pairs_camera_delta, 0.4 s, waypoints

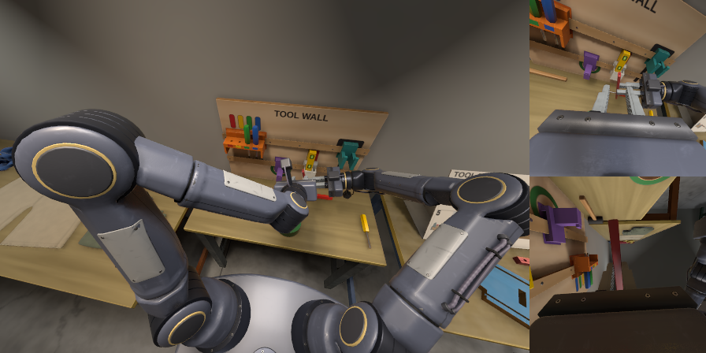R 173 26 701, -94 7 32, -14 79 -60, 14. L 114 11 577, 30 -29 91, 94 -5 -33, 29. Base. Camera 1548, 0 -65 -76

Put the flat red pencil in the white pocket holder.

R: position x=+0 y=+0 z=+0 rotation rx=+0.0 ry=+0.1 rz=-0.1 grip=-14 | L: position x=+8 y=-2 z=+11 rotation rx=-0.1 ry=-0.1 rz=-0.8 | base forward=+0 left=+0 turn_left=+0.0
